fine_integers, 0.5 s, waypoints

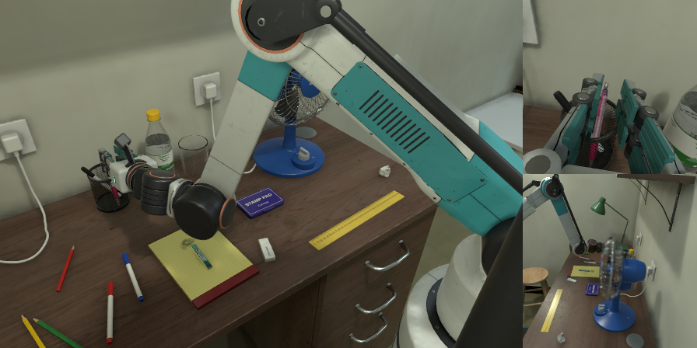R 787 318 134, 98 8 -18, 5 -99 -11, 24. Camera -67 495 651, 67 -47 -57, -58 -82 0
78737,31751,13397,-23240,470,-19247,2409

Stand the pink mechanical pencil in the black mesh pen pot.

71532,31251,18122,-23252,435,-19236,4368
